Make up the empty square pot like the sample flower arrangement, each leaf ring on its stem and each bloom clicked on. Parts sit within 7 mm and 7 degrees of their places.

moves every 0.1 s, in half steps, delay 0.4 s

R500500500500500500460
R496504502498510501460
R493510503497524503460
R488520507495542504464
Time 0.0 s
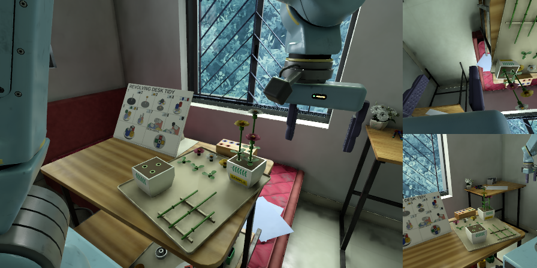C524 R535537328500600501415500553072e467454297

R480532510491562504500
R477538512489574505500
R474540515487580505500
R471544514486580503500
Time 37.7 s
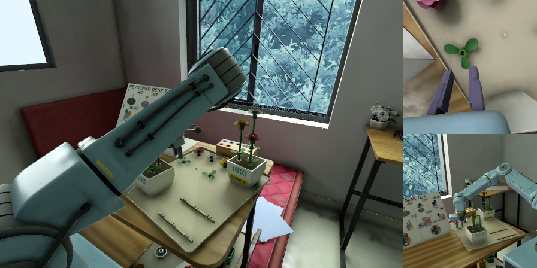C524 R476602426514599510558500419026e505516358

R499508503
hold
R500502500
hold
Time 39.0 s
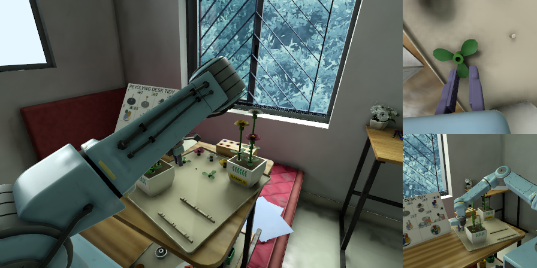C524 R476610425514599510558500419017e506520360

R474436493e489460489
R453420485500504500500e478442487
R438410475500510500500e471434486
R433408467498520501500e467432483
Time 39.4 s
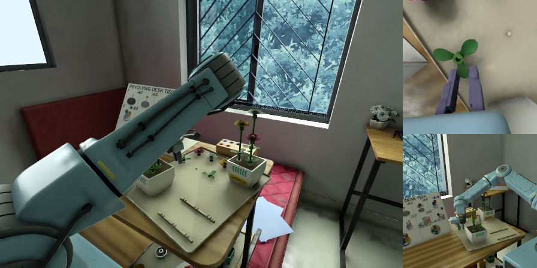C524 R475604425514599510558500419017e505516358

R437412461499530503500e468436480
R441416455499536503500e471438477
R445420449498538501500e470440473
R448424446498538501500e470442469
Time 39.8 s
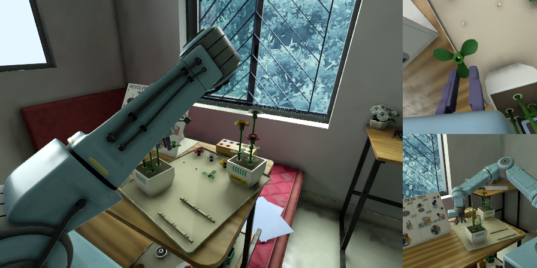C524 R463585420515599509551500414017e500503355

R452426440498538501500e474444463
R458430435498542501500e477444460
R465442434500546500500e479450459
R475460443499546498500e482462466
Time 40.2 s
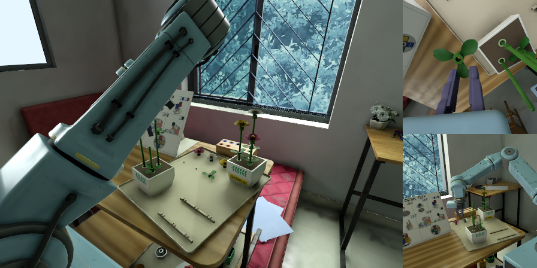C524 R450568409515599504526500403017e493489349

R484480455499542498500
R491498473499532498500
R497508488499522498500
R499508498498512501500
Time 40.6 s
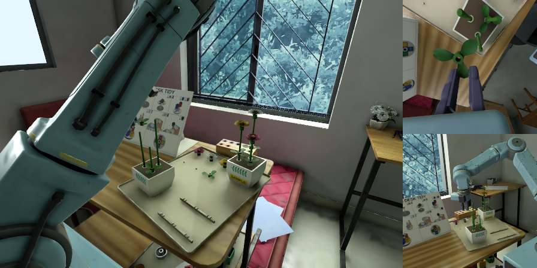C524 R442555395516599499493500400017e488479340

R500504500498504501500
hold
hold
R505504502500504500500
